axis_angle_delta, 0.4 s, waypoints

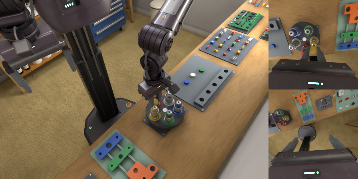R 394 -207 1258, 0 0 -100, 0 -100 0, 110. L 467 72 997, 0 0 -100, 3 -100 0, 25. Base. Camera 813 -184 1581, -58 29 -76, 55 83 -10

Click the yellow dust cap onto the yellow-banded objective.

right position: 0.0 0.0 0.0; rotation: -0.66 0.75 0.00 0.1
left position: 0.2 -0.6 -0.8; rotation: -0.90 -0.41 -0.10 0.2; gripper: 0.0
base: 0.0 0.0 0.0
